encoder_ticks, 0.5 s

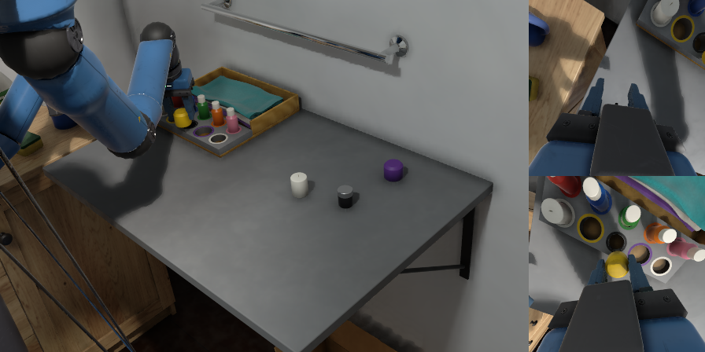R joints -36 31 76 -1 -95 3, 548 126 79, 17 11 -98, 54 -84 0, 40. L joints 13 -12 132 0 -99 0, 410 290 92, 36 8 -93, 22 -98 0, 46. Torso joints 687. Base. Camera -323 -1035 846, 57 59 -57, 65 -75 -12
1633,2404,2909,2038,962,2086,40,2190,1916,3555,2046,922,2050,46,687,0,0,2048

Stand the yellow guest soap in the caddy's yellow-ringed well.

1601,2555,2621,2049,1104,2054,35,2190,1916,3556,2046,921,2051,46,687,0,0,2048
